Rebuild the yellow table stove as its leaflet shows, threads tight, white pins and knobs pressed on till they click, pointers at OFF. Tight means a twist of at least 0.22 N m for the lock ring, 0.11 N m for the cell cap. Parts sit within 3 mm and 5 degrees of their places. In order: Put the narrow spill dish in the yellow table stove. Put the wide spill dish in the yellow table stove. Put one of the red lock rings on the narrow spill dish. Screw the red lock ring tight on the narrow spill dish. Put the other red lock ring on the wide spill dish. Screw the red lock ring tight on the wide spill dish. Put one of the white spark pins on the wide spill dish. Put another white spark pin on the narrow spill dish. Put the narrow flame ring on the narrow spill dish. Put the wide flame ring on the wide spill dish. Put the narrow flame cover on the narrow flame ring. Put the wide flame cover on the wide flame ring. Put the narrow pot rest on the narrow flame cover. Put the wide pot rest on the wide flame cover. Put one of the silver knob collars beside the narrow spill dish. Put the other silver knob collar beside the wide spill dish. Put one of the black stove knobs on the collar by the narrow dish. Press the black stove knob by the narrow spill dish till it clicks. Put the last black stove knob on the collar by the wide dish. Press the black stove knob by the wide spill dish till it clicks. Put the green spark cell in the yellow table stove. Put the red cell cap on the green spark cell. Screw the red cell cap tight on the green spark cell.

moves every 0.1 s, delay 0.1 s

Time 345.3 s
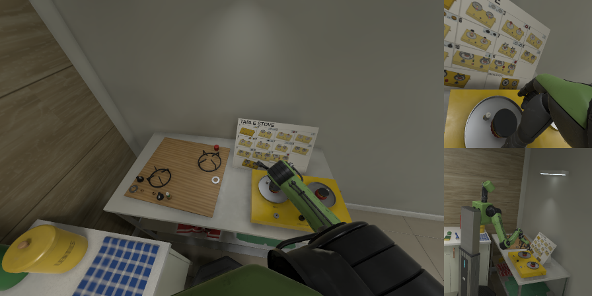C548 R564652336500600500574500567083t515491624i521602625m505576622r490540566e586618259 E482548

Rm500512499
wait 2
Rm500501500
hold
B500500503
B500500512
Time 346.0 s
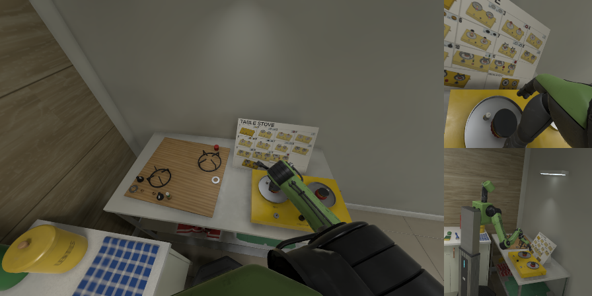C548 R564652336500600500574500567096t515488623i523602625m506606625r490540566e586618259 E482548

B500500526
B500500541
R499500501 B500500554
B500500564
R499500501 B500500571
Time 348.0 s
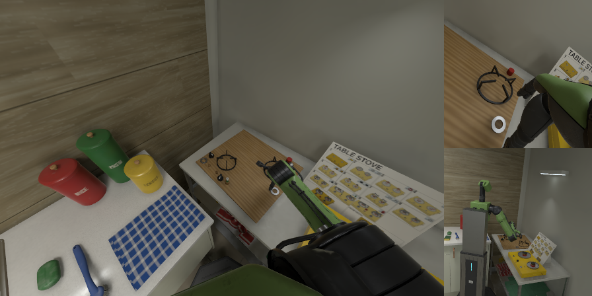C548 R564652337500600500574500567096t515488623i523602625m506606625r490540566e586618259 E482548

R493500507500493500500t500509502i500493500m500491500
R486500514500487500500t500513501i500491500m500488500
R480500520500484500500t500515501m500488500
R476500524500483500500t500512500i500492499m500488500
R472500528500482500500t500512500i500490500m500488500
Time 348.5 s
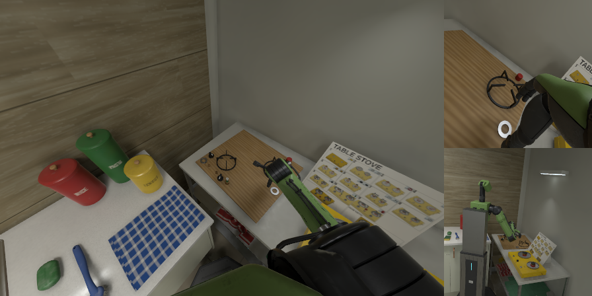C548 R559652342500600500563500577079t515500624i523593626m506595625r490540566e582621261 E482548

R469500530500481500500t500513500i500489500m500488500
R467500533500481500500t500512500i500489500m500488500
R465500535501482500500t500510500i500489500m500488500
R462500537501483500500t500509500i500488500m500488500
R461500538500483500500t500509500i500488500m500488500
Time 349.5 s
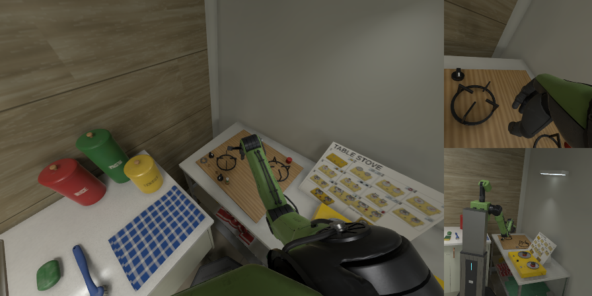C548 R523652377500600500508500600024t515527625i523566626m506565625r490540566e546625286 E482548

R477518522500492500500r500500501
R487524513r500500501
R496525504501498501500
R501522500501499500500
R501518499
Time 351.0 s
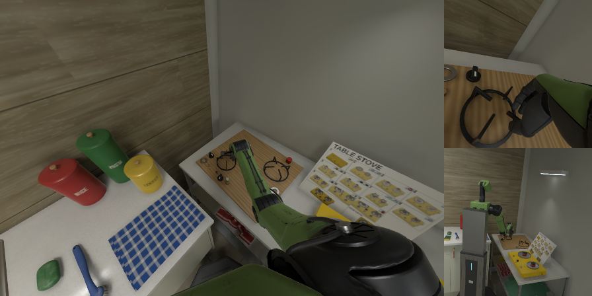C548 R514671387500600500495500600021t515529625i523565626m506564625r490540566e537622292 E482548

hold
R500502500
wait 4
R499499500
R499499500500500500500
hold
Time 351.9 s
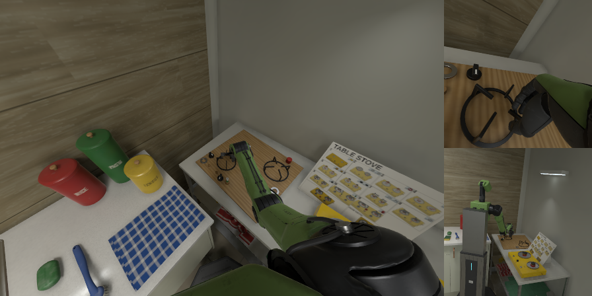C548 R514673387500600500494500600021t515529625i523565626m506564625r490540566e536622292 E482548

hold
Rt500506500i500494500m500495500
hold
Rt500506500i500493500m500495500
Rt500505500i500493500m500495500
Rt500505500i500494500m500495500
Rt500505500i500494500m500495500
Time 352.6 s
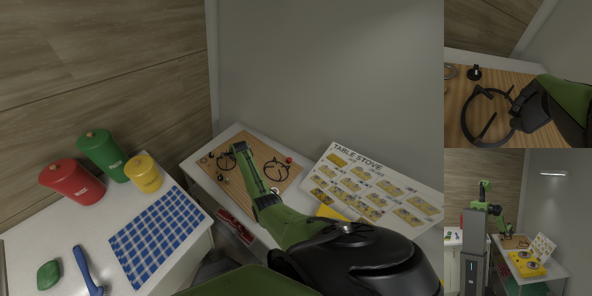C548 R514673387500600500494500600008t515535625i523557626m506559625r490540566e536622292 E482548

Rt500505500i500499499m500495500
Rt500505498i499494498m500498499
Rt501516493i498489495m500494496r500500497
Rt503525488i496484493m499489493
Rt503528487i496483493m499488493r500500497
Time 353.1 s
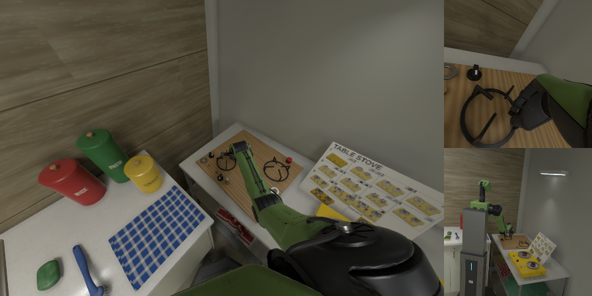C548 R514673387500600500494500600001t515538625i524555626m506554625r490540566e536622292 E482548

Rm499489494r500500497
Rr500500497
Ri495485493r500500497
Rt504528487r500500497
Ri495487494r500498498
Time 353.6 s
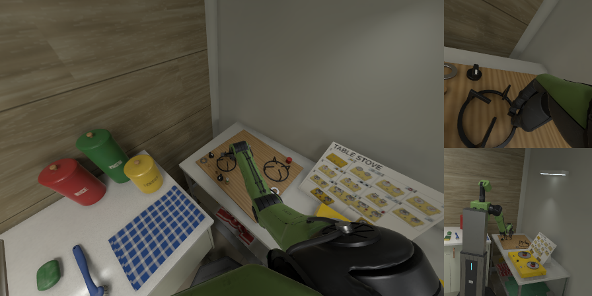C548 R514673387500600500495500600000t515539624i525552626m506553625r490540561e536622292 E482548

hold
hold
hold
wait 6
R499492499500501501500
R500483499500502501500
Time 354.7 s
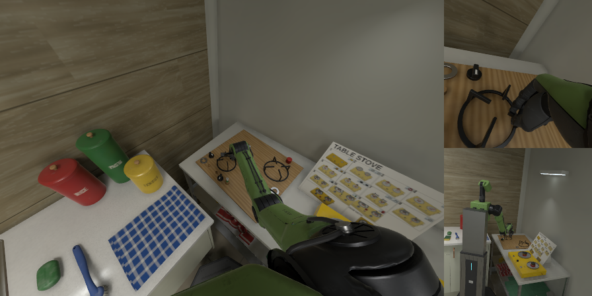C548 R514673387500600500494500600000t514539624i525552625m506554625r490538559e536622292 E482548

R500473499500503501500
R500467498500504502500
R500459498500505503500
R502455497500507503500
R511454493500510503500
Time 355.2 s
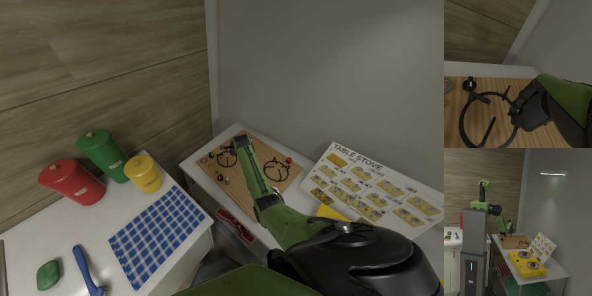C548 R514659386497600500500500600000t514539624i525552626m506553625r490538559e538622292 E482548

R521459488500514503500
R531472484500517503500
R537487481500518503500
R539497480501519503500
R538499480501519502500
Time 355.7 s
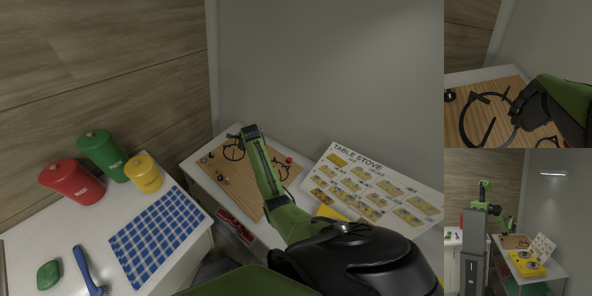C548 R524643381492600502522500598000t514539624i525552626m506553625r490538559e547622291 E482548

R539500480500519501500
R539500480500518500500
R534500482500517500500
R527499486500514500500
R515499492499508500500
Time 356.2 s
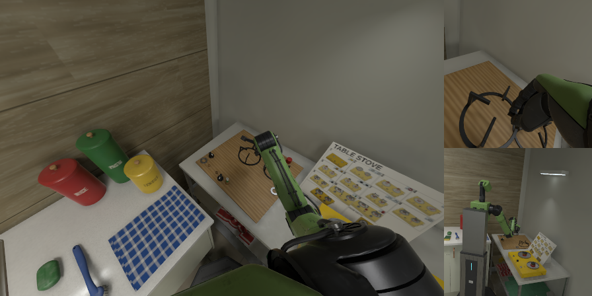C548 R545642370491599506555500584000t514539624i525552626m506553625r490538559e564622283 E482548

R505499497
hold
hold
B500500499
B500500493
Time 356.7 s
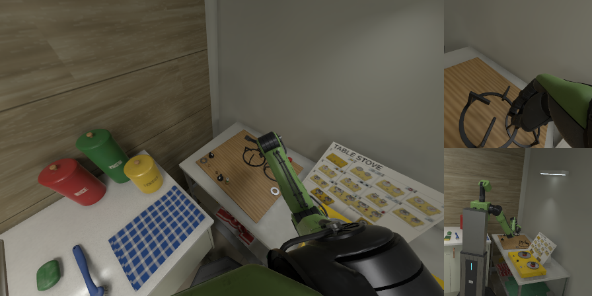C548 R549642368492599506561500579000t514539624i525552626m506553624r490538559e567622282 E482548

B500500484
B500500473
B500500465
R501499499 B500500457
B500500449
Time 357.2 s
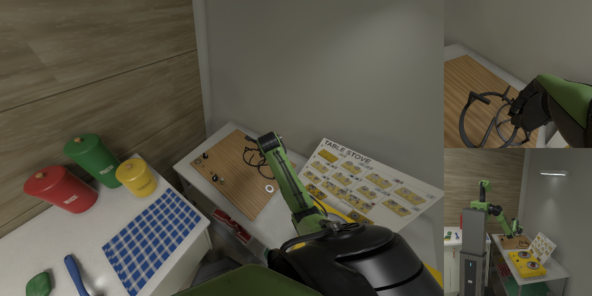C548 R549642368492599506561500579000t514539624i525552626m506553625r490538559e568622281 E482548

B500500442
B500500436
B500500430
B500500425
R500499499 B500500421
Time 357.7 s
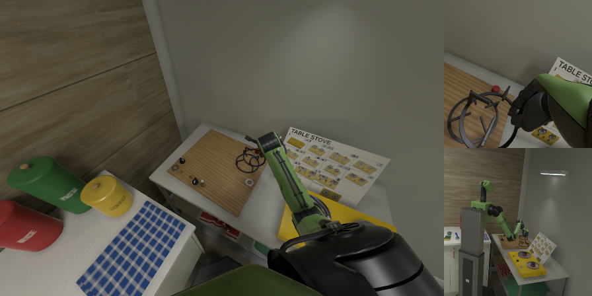C548 R550642368492599506561500579000t514539624i525552626m506553625r490538559e567622282 E482548

B500500417
R500499499501501500500 B500500414
B500500413
R500499500500500500500 B500500413
B500500414
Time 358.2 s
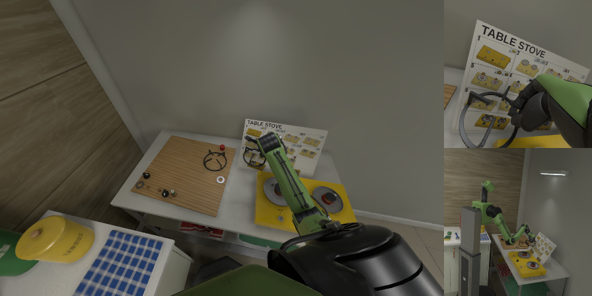C548 R550642368492599507561500579000t514539624i525552626m506553624r490538559e567622281 E482548

B500500415
B500500416
B500500420
B500500425
B500500430
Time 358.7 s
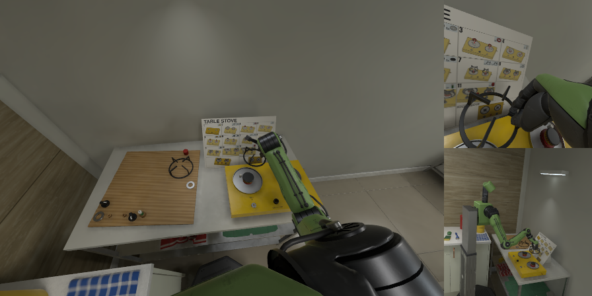C548 R550642368492599506561500579000t514539624i525552626m506553624r490538559e567622282 E482548

B500500435
B500500442
B500500450
R498499500 B500500458
B500500465
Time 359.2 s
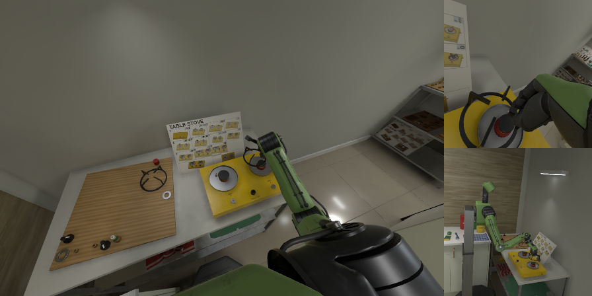C548 R550642368492599506561500579000t514539624i525552626m506553624r490538559e567622282 E482548

B500500474
B500500483
R498499500 B500500492
hold
hold
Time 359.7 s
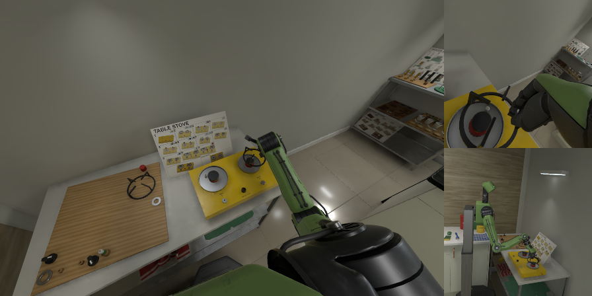C548 R549642368492599506561500579000t514539624i525552626m506553624r490538559e567622282 E482548

hold
hold
R494501505497495499500
R488505510494490497500
R486510513492487496500
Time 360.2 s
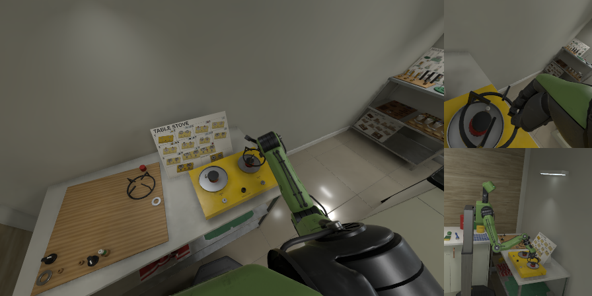C548 R549642368492599506561500580000t514539624i525552626m506553624r490538559e566622283 E482548

R490513511492488496500
R494515508493489496500
R497514505495492497500
R498512502497495499500
R499509501
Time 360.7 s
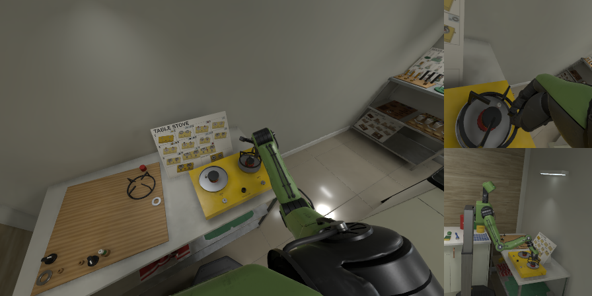C548 R545649373500600490543509590000t514539624i525552626m506553625r490538559e558621288 E482548

R499505500500499500500
hold
hold
hold
hold
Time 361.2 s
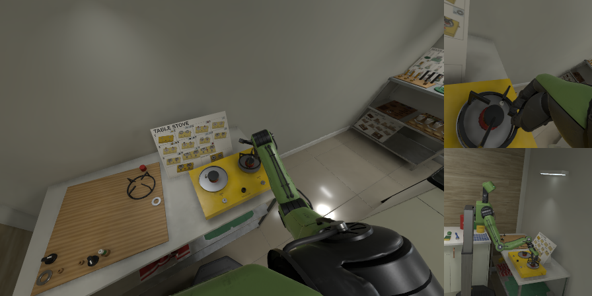C548 R545652373500599489541509591000t514539624i525552626m506553625r490538559e558622288 E482548

R500502500
R500505500501500500500
R500507500501499501500
R499508501
R498507502500498500500
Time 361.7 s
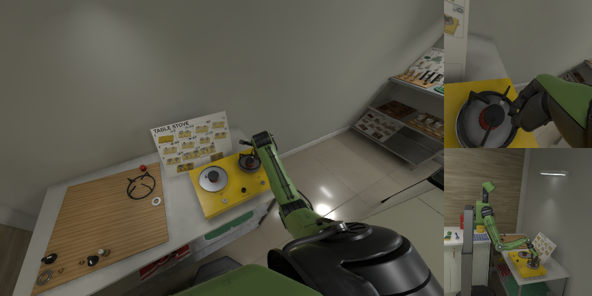C548 R545654374500600490540509591000t514539624i525552626m506553625r490538559e558622287 E482548

R498506502500498500500
R498504502
R499503500
R499502499
R500504498
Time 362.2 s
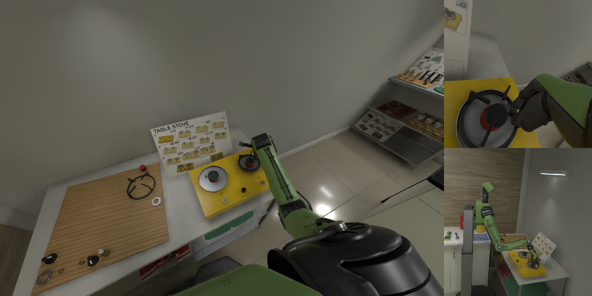C548 R545657374501600490538509592000t514539624i525552626m506553625r490538559e557622287 E482548

R500505497
R500505497
R501504498500501500500
R502503498
R502502499
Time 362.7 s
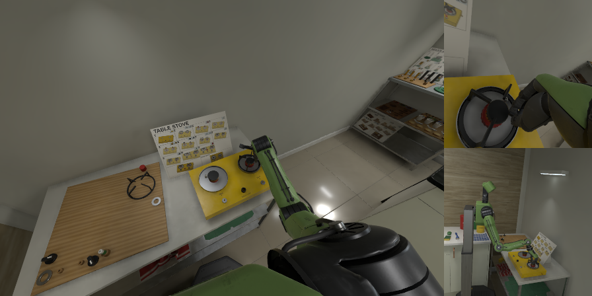C548 R545659373500600491539509592000t514539624i525552626m506553625r490538559e558623285 E482548

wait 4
R500501499t503522491i497490496m500491496
Rt501507498i499497499m500497499
Rt500499500i500501500m500501500
R500501500t500498500i500502500m499502500
Rt500497500i500503500m499503500
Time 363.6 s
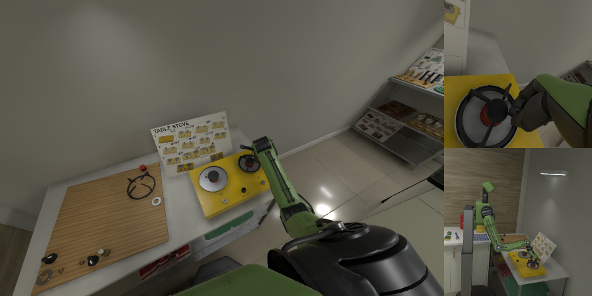C548 R546660373500600491539508592001t514537625i525553626m506554625r490538559e559623285 E482548

Rt500496500i500504500m500504500
Rt500493500i499510500m500508500r500501503
Rt501495500i499508500m501506500r500501505
R499499500
Rt501500500r500501504
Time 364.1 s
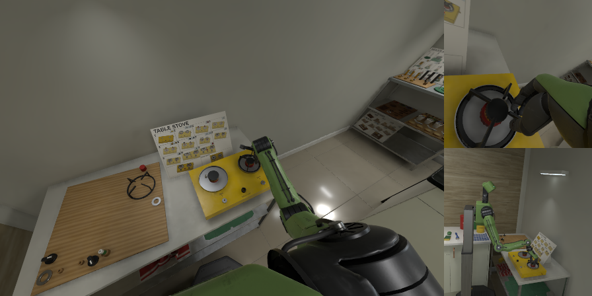C548 R546660373500600490539509592014t514531625i525560626m506561625r490539560e558623285 E482548

hold
Rr500501502
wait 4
R501500500
hold
hold
hold
R500494499503500500500t500499500i500501500m500501500
R500487498506499500500
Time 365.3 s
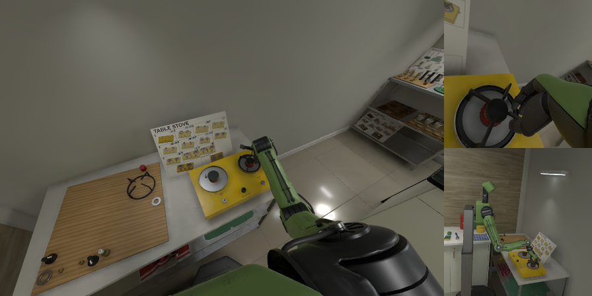C548 R546660373500600490539509592018t515530625i524563626m506563625r490540566e558623285 E482548

R500481498507500500500m500501500
R500480498506500500500
R499487499504500500500
R499495500
hold
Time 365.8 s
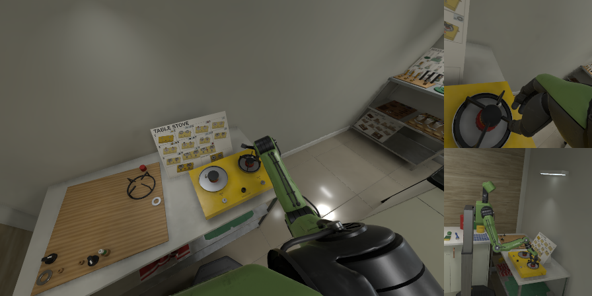C548 R546652373500600500539500592020t515529625i524564626m506564625r490540566e562623282 E482548

hold
hold
B500500508
B500500521
B500500539
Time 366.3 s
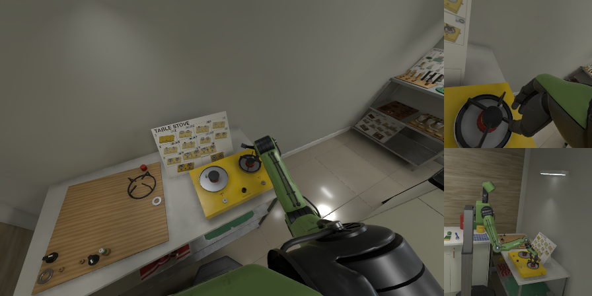C548 R546652373500600501539500592020t515529625i524564626m506564625r490540566e562623282 E482548

R498500501500500500500 B500500553
B500500564
B500500571
R499500500 B500500575
B500500575
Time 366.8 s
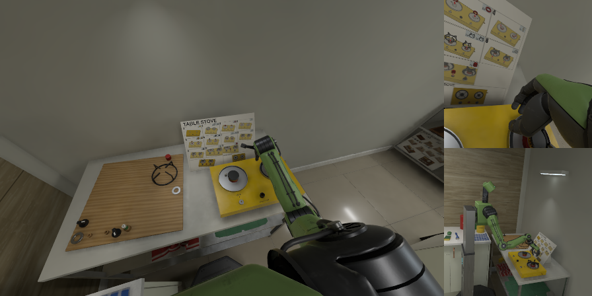C548 R546652373500600500539500592020t515529625i524564626m506564625r490540566e564623281 E482548

B500500570
B500500561
R500499499 B500500549
B500500536
R501500499 B500500520
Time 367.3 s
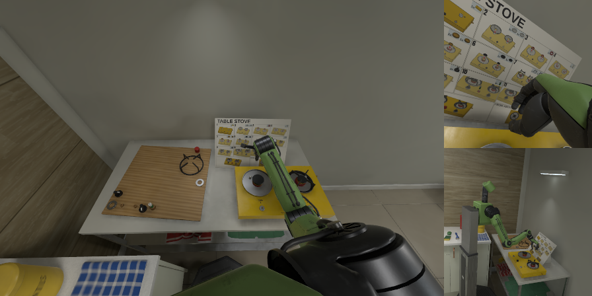C548 R546652373500600500539500592020t515529625i524564626m506564625r490540566e562623282 E482548

hold
R502500499
R501500499
hold
hold
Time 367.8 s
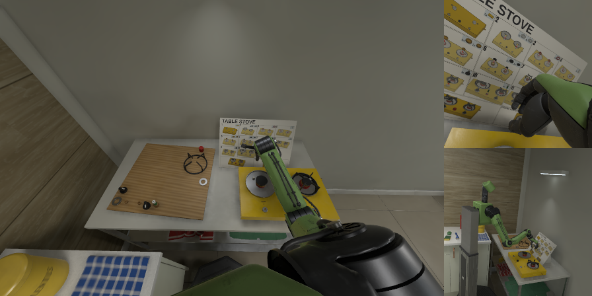C548 R546652372500600501539499592020t515529625i524564626m506564625r490540566e562623282 E482548

R489500502500496500500t500499500m500501500
R478499504500491500500
R466499507500486500500
R459500509500483500500
R453500510500482500500
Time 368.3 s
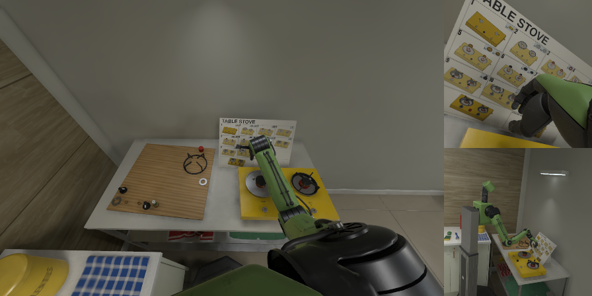C548 R539652374500600500528500596021t515529625i524564626m506565625r490540566e557624283 E482548

R450500510500481500500
R447500510500481500500
R445500511500481500500
R444500511500482500500
R443500511500482500500
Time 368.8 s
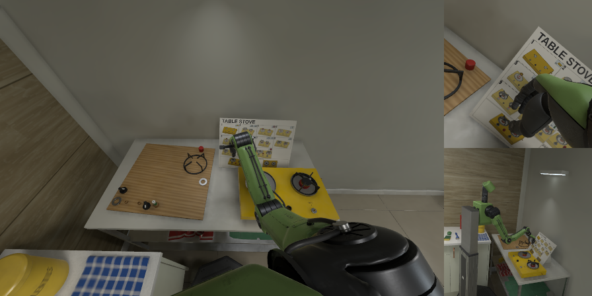C548 R510652380500600500491500600021t515529625i524564626m506565625r490540566e538624288 E482548

R444500510500483500500
R444500510500484501500
R445500510500485501500
R447500510500486500500
R452500509501488500500
